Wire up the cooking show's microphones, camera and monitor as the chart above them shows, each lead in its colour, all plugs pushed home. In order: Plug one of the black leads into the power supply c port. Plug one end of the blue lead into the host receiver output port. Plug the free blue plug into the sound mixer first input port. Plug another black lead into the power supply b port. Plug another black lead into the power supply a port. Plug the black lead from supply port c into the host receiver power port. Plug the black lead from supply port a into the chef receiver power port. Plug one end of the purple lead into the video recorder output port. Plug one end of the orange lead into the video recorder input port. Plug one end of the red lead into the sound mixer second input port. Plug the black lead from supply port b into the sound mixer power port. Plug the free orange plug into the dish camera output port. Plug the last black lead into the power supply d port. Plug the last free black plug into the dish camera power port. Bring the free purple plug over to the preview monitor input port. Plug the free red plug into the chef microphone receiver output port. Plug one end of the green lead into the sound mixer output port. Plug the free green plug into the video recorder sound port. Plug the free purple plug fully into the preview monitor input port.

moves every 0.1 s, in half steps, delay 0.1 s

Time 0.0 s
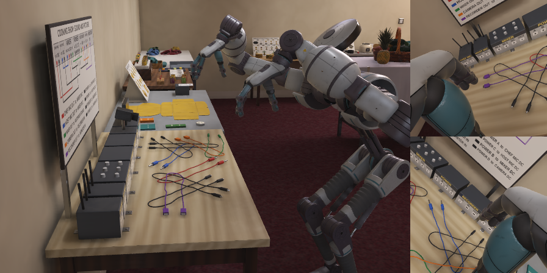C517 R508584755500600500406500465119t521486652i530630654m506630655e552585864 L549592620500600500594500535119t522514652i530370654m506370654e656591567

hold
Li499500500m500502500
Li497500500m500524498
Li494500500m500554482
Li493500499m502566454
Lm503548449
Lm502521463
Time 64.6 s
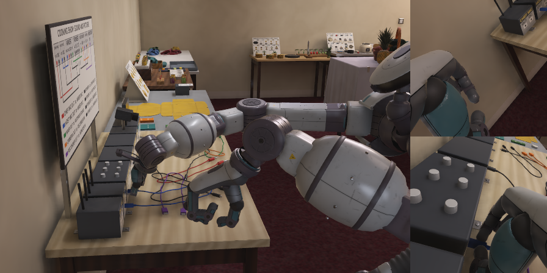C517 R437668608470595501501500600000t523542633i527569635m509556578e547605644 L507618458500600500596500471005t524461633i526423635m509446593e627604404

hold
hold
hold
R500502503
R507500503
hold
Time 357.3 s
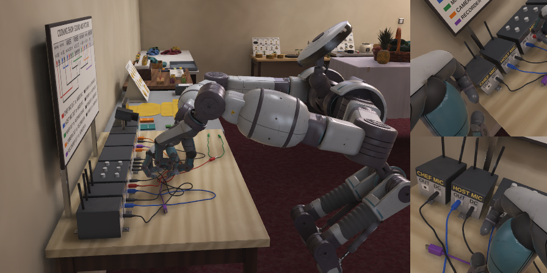C517 R464654606507594467402500479019t524531633i525586635m508554593e514595743 L480618537500600500596500471006t524461633i526423635m509445592e613592522

B501511500
B501508500
B501506500
hold
hold
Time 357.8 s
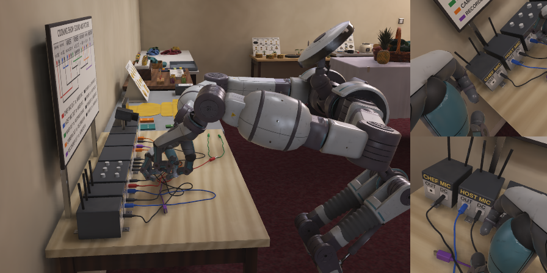C517 R463654601507594467402500479019t524531633i525586635m508554593e514595737 L480618532500600500596500471006t524461633i526423635m509445592e613592517

hold
hold
hold
hold
R505514484503500500500
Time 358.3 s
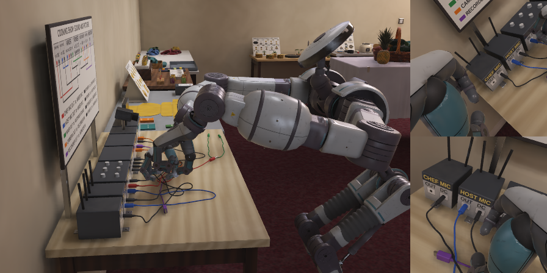C517 R463653601507594466402500479019t524531633i525586635m508554593e514595737 L480618532500600500596500471006t524461633i526423635m509445592e613592517

R513528466508500501500
R521544448512500503500
R524548441514500505500
R522550442515500504500
R520546449512500503500
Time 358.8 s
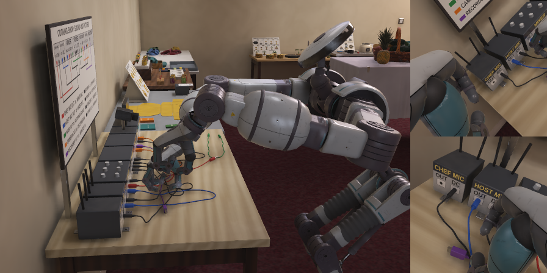C517 R467662592506596473402500479019t524531633i525586635m508554593e514597725 L480618532500600500596500471006t524461633i526423635m509445592e613592517

R514542465507500503500e508532453
R508540484504500502500e504552478
R502532496e501552492
R504524499e501542502
R507510500e501530504
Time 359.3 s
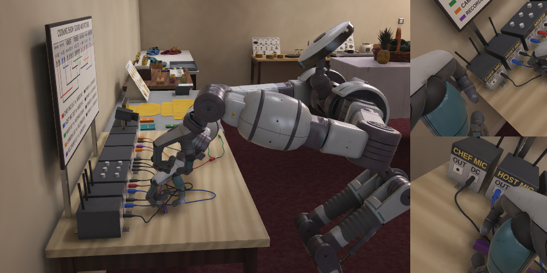C517 R470672585505598480402500479019t524531633i525586635m508554593e516606714 L480618532500600500596500471006t524461633i526423635m509445592e613592517

R511500502e500522510
R512496503e499512506
R512496503
R512494503
R515494504
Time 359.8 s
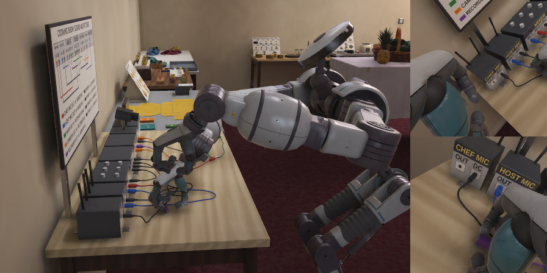C517 R472673585504598480402500479019t524531633i525586635m508554593e516611716 L480618532500600500596500471006t524461633i526423635m509445592e613592517

R515488504
R515480507
R501468522496500498500
R485462538490500497500
R471466556485500496500
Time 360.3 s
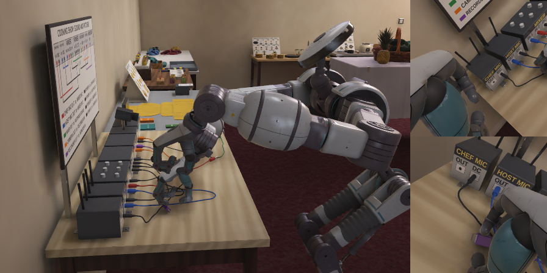C517 R475669587504598479402500479019t524531633i525586635m508554593e515608719 L480618532500600500596500471006t524461633i526423635m509445592e613592517

R464472563484500495500
R468482555486500495500
R477486536490500497500
R490494517494500499500
hold
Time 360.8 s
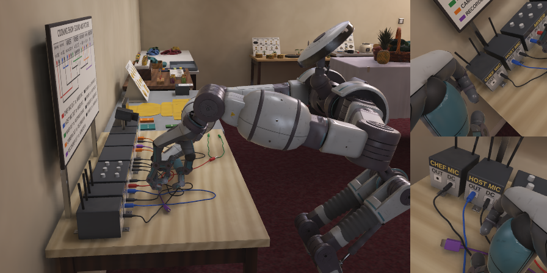C517 R468662600507594468402500479019t524531633i525586635m508554593e514609737 L480618532500600500596500471006t524461633i526423635m509445592e613592517

hold
hold
R498500501
hold
R498500501
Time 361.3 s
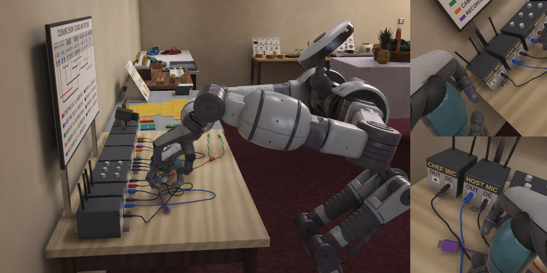C517 R468661601507594467402500479019t524531633i525586635m508554593e514609738 L480618532500600500596500471006t524461633i526423635m509445592e613592517

R498500501
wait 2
R512506486500494500500t500502500i500499500
R526516468500488500500t500501500i499500500
R539524452500482500500t501505499i501495499m500500499
R543528444500478500500t500501500i500499500m500500501
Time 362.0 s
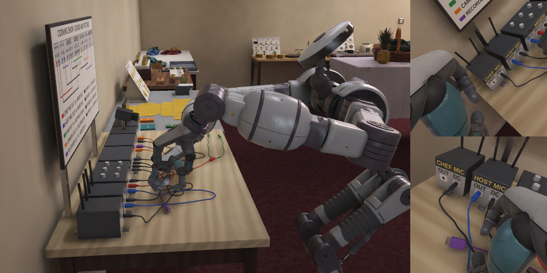C517 R471663597509594467403500474017t524532633i525585635m508554593e514610736 L480618532500600500596500471006t524461633i526423635m509445592e613592517

R538532453500482500500i500499500m500500501
R527534466499488498500t500507498i501493498m500500498
R511530482499494498500t500499500i500499501m500501500
R501524492t500501500i500499500m500501500
R492516496t500498501i500503501m500500501
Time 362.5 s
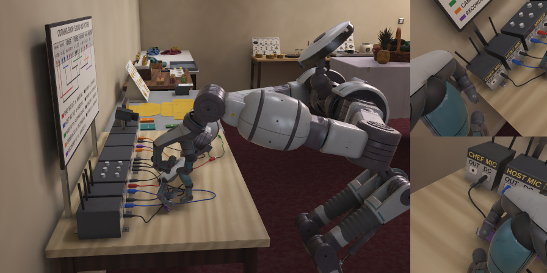C517 R478671587513594469407501463011t524536632i526580635m508555592e515615729 L480618532500600500596500471006t524461633i526423635m509445592e613592517

R486508495
R485502493
R485500493
R484500495
R484500495
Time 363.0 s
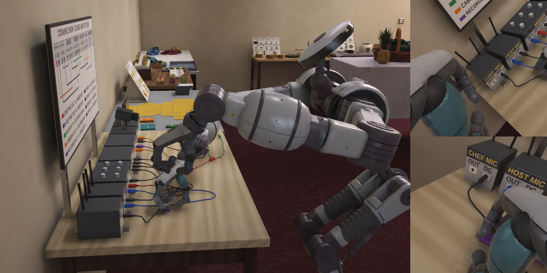C517 R475673586513594468407501463013t524535633i526582635m509554593e515616727 L480618532500600500596500471006t524461633i526423635m509445592e613592517

R485500493
R485502493
R484502492
R483504493
R486508495
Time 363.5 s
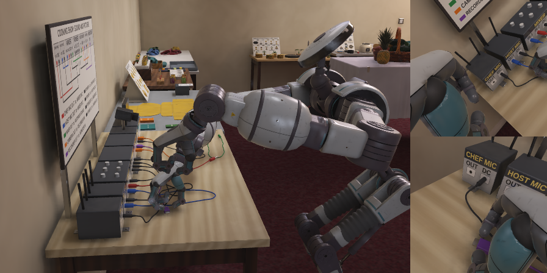C517 R471673584514594468407501463013t524535633i526582635m509554593e515616724 L480618532500600500596500471006t524461633i526423635m509445592e613592517

R492512499
R494512502
R494510505
R493508510
R492504513
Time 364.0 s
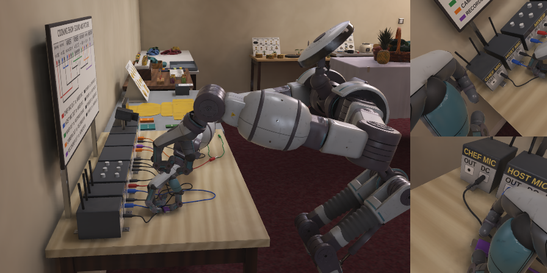C517 R469676584513594468407501463013t524535633i526582635m509554593e516618723 L480618532500600500596500471006t524461633i526423635m509445592e613592517

R493500515
R495500514
R496500508
hold
R500500500i499500500
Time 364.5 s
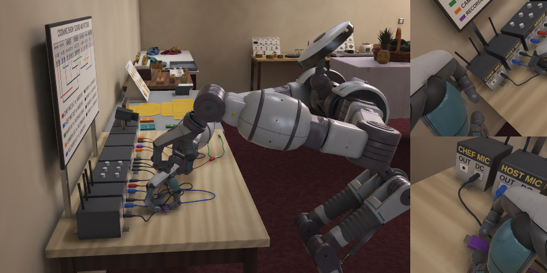C517 R467676587513594468407500463013t524535633i526582635m508554593e515618726 L480618532500600500596500471006t524461633i526423635m509445592e613592517

hold
Ri499500501
R498504501500502500500
R500506503500506500500
R500508503500506500500
R498510504501506502500
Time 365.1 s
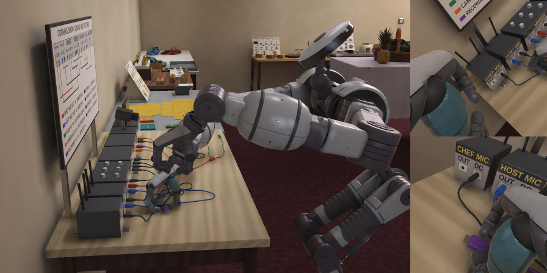C517 R467676587513594468407500464013t524535633i526582636m508554593e515618726 L480618532500600500596500471006t524461633i526423635m509445592e613592517

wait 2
Rt499499501
hold
Rt499501501i500498500
Rt499504500i501495500
hold
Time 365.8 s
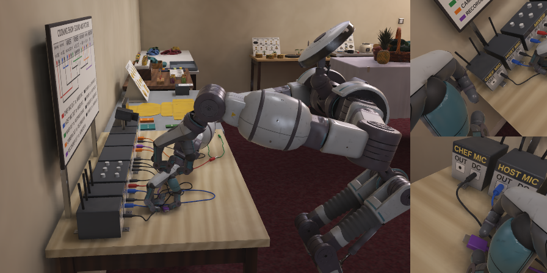C517 R467676588511594468406499467012t525535633i526581635m508554593e515618726 L480618532500600500596500471006t524461633i526423635m509445592e613592517

Rt499504500i501495500
Ri500495500
Ri500495500
Rt499501499i500496498
Rt500510496i502489494m500500497
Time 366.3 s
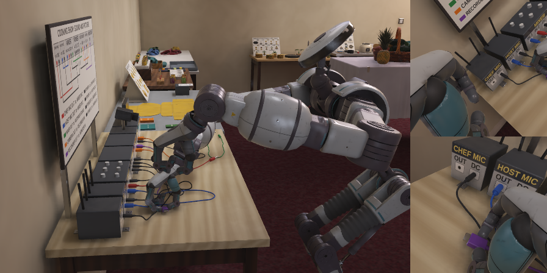C517 R467676588511594468406499467006t525538633i526576636m509554593e515618726 L480618532500600500596500471006t524461633i526423635m509445592e613592517

Rt502518492i504482490m500499496
Rt502519492i504481490
Rt502519492m500500496
R500500500m500500496
R500494500m500500496
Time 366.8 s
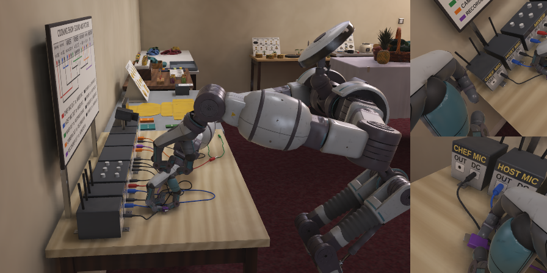C517 R467677588511594468406500467003t524540632i527573634m509554587e515618726 L480618532500600500596500471006t524461633i526423635m509445592e613592517

R500484500i504482490m500500496
R501476502t503516493i503484492m500500496
R501474502t502512496i502488495m500500496
R500480500t502508497i502491497m500500496
R499488498t502509497m500501497
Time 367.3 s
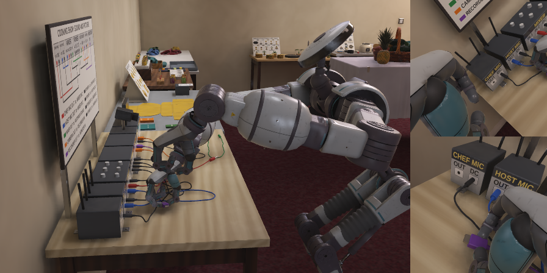C517 R467672588511594468406500467004t523540632i527574635m509554581e515616727 L480618532500600500596500471006t524461633i526423635m509445592e613592517

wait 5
R502500499
hold
hold
hold
R522500504503500500500
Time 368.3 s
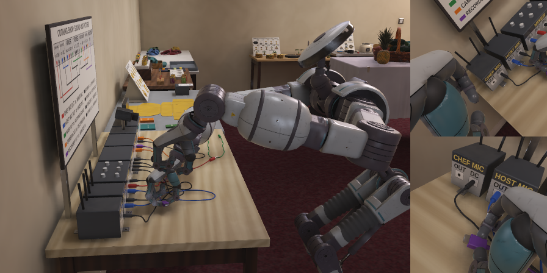C517 R467671588511594468406500467004t524540633i527574636m509555579e515615726 L480618532500600500596500471006t524461633i526423635m509445592e613592517

R549500509506500501500
R577498514510500503500t502511496i502489494m500501500
R595498518511502505500t502513495i502487493
R606498524512504503500t502515494i502485492
R610500532512506503500t503516493i502483491
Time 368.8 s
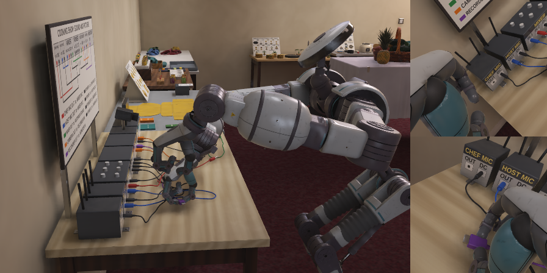C517 R484671591508596474405499468004t523540633i528574636m509556579e514613729 L480618532500600500596500471006t524461633i526423635m509445592e613592517

R608500540510510500500t504518492i503481490
R606502547507514500500t504520491i504480489
R602502552504516499500i504480489
R600500559504520499500
R594500565503526498500
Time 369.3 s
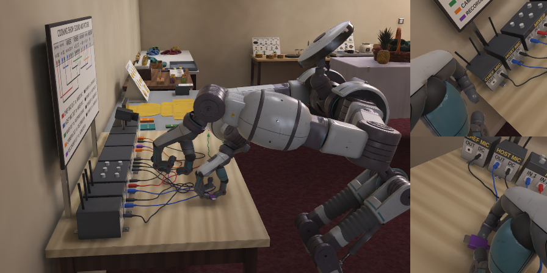C517 R511671603504597478402499479004t523540633i527573635m509556579e514611734 L480618532500600500596500471006t524461633i526423635m509445592e613592517

R583498570503532498500
R561498570503536498500
R538496566503538498500
R519498563503540498500e498490501
R507498561503540500500e496456501
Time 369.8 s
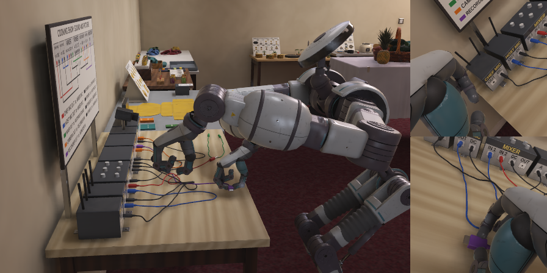C517 R527670620498597477400500509004t523540633i528573635m509556579e514612737 L480618532500600500596500471006t524461633i526423635m509445592e613592517

R501496559503540500500e496428495
R497494557504540499500e498418494
R497494557503540498500e503416490
R495494558502542499500e506414491
R495494558502542499500e509414491
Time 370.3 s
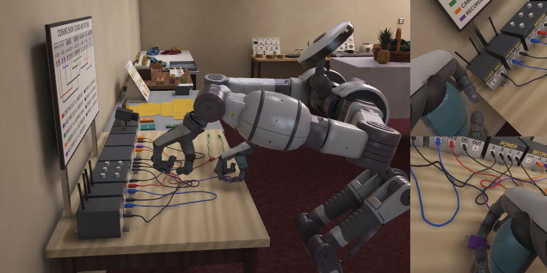C517 R526669636491597480409500542004t523540633i528573635m509556579e514597737 L480618532500600500596500471006t524461633i526423635m509445592e613592517

R497494557503540498500e510420493
R498494558503540498500e513418491 Le498500501
R498496558503540500500e514424492
R495494558503542500500e510450503
R495492558503542498500e511458505
